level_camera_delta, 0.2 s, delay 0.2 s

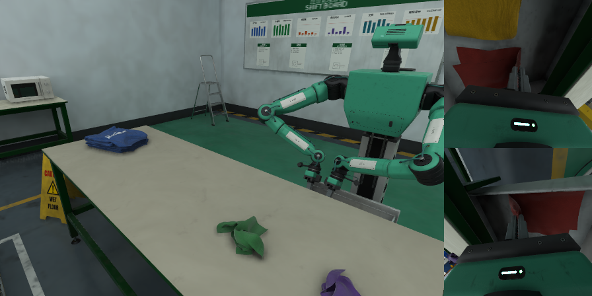R 463 735 1176, -27 89 -38, 62 46 64, 3. L 538 731 1103, -37 89 -28, -61 -46 -64, 4. Base. Camera 1459, 0 37 93, 100 0 0

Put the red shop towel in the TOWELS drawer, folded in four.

R524516525514500486499 L524516525514500486497 B500500500
